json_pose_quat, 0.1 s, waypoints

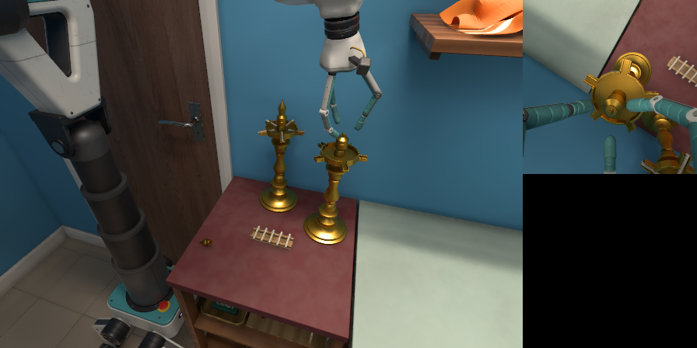R 628 152 350, 17 17 -97, -99 1 -17, 47, tips 0 -30 199, 26 15 199, -26 15 199. Camera 619 -445 638, -24 76 -60, 95 30 -1
{"arm": {"position": [0.628, 0.152, 0.350], "rotation": [0.122, -0.703, 0.701, 0.002], "gripper": 0.047, "thumb": [0.000, -0.030, 0.199], "index": [0.026, 0.015, 0.199], "middle": [-0.026, 0.015, 0.199]}}

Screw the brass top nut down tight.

{"arm": {"position": [0.632, 0.158, 0.315], "rotation": [0.003, -0.908, 0.418, 0.001], "gripper": 0.048, "thumb": [0.000, -0.030, 0.200], "index": [0.026, 0.014, 0.199], "middle": [-0.027, 0.015, 0.199]}}
